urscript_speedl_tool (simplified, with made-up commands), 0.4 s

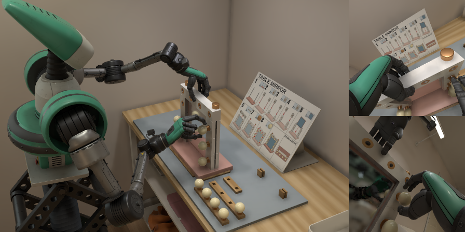R 83 798 1316, 96 23 16, 23 -97 5, 45, tips 15 16 124, 23 75 126, 6 76 126, -10 42 58, -22 40 53. L 83 726 1438, 8 98 -18, -91 0 -42, 31, tips 15 -24 124, 21 -69 125, 4 -70 125, -13 -70 122, -28 -69 109. Base. Camera 1026, -1 49 87, 100 2 0

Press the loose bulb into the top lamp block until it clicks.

right: speedl(in_tool([-0.022, 0.022, -0.067, 0.00, 0.00, 0.00]), a=5)
right: rq_move(133)
right: set_thumb([0.000, 0.008, 0.000])
right: set_index([0.000, 0.000, 0.000])
right: set_middle([0.000, 0.000, 0.000])
right: set_ring([0.000, -0.003, 0.011])
right: set_little([-0.002, 0.001, 0.009])
left: speedl(in_tool([0.000, 0.000, 0.000, 0.00, 0.00, 0.00]), a=5)
left: rq_move(215)
left: set_thumb([0.000, 0.003, 0.003])
left: set_index([0.001, -0.002, 0.001])
left: set_middle([-0.001, -0.002, 0.001])
left: set_ring([0.000, 0.000, 0.000])
left: set_little([0.000, 0.000, 0.000])
set_base([0.000, 0.000, 0.000])
